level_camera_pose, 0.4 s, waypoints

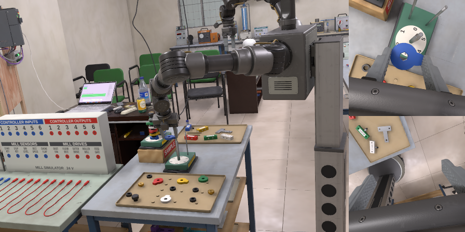R 298 258 2226, 0 100 0, 46 0 89, 110. L -88 561 1654, 8 90 43, 98 0 -18, 51. Base. Camera 746, -3 27 96, 99 12 0
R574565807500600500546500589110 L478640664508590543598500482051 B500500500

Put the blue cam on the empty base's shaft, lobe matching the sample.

L483640671527590535579500439036
